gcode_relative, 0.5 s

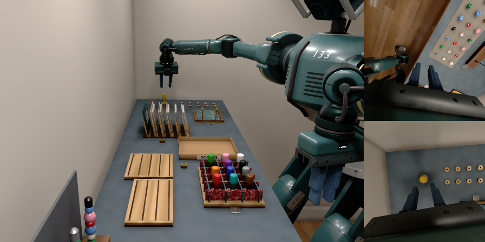R 326 -782 115, -6 -32 -94, -99 11 2, 32. L 331 363 153, 1 0 -100, 100 1 1, 20. Base. Camera 738 783 466, -29 -90 -32, -95 30 2

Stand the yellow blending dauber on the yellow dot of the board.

T1 G91 G1 X-2.0 Y-21.8 Z-25.9 A-0.6 B0.3 C0.7 S31.6
